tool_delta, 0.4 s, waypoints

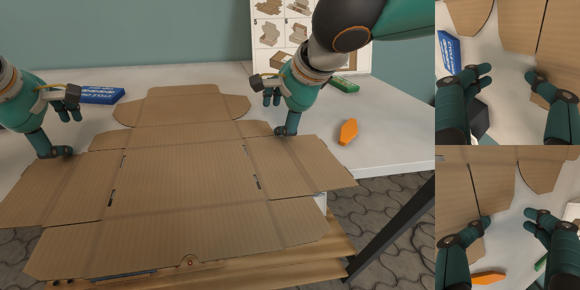R 124 230 388, -7 84 54, -12 -54 83, 51, tips 0 -35 146, 12 33 147, -12 33 147. L -287 231 327, -9 85 52, 12 53 -84, 51, tips 0 36 145, 12 -33 146, -12 -33 146. Base. Head -8 39. Camera 1045, 0 63 78, 100 0 0

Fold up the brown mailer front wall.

R493517479502500499504t500498500i500500500m500500500 L493483480500500500504t500502500i500500500m500500500 B500500500
